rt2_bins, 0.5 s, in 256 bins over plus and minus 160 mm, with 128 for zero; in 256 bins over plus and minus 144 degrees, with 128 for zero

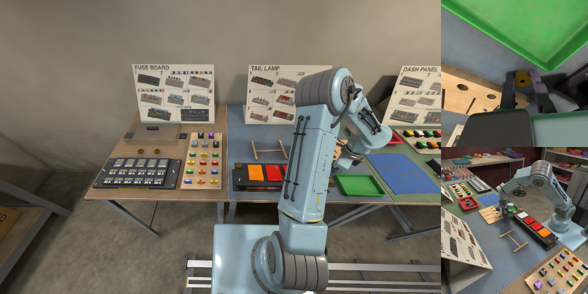R 400 -315 17, 0 1 -100, -71 70 1, 24. Base. Camera 18 186 575, 66 1 -76, 2 -100 0

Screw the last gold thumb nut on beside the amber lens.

0 126 137 193 128 128 134 206 128 128 128
